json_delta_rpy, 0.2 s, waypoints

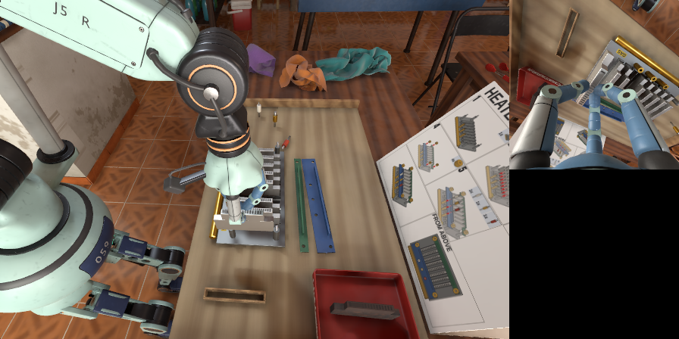R 439 -17 172, 5 -9 -100, 1 100 -9, 6, tips 0 -17 146, 4 5 145, -7 5 144. Base. Camera 488 -250 566, -6 63 -77, 100 5 -3

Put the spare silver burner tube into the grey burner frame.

{"arm": {"position": {"x": 12.9, "y": 95.8, "z": -10.8}, "rotation": {"roll": 0.6, "pitch": -2.2, "yaw": 0.4}, "grip": 0.00, "thumb": {"thumb_x": 0.0, "thumb_y": 13.7, "thumb_z": -6.5}, "index": {"index_x": -13.2, "index_y": -10.7, "index_z": -9.8}, "middle": {"middle_x": 11.0, "middle_y": -6.9, "middle_z": -6.8}}, "base": {"forward": 0.1, "left": -0.3, "turn_left": 0.0}}
